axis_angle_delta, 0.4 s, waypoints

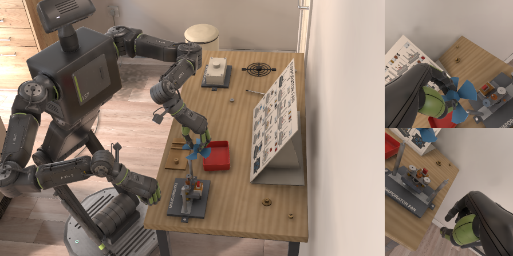R 543 -217 980, 8 5 -100, 84 54 9, 4, tips 15 33 124, 16 61 125, 6 44 74, -10 40 66, -22 39 60. L 564 7 1061, -1 0 -100, -95 -32 1, 14, tips 15 -33 124, 24 -62 125, 6 -62 125, -10 -43 56, -22 -42 51. Base. Camera 1350 -926 2193, -49 58 -65, 80 60 -7

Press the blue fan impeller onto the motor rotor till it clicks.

right position: 0.0 0.0 0.0; gripper: 0.4; thumb: 0.0 0.0 0.0; index: 0.0 0.0 0.0; middle: 0.0 -0.1 -0.1; ring: 0.0 0.0 0.0; little: 0.0 0.0 -0.1
left position: 0.8 -6.9 -4.0; rotation: -0.06 -0.08 -0.99 5.1; gripper: 0.0; thumb: 0.2 -1.4 -0.4; index: -0.1 0.8 -0.2; middle: 0.0 0.7 -0.3; ring: 0.0 0.0 0.0; little: 0.0 0.0 0.0
base: 0.0 0.0 0.0
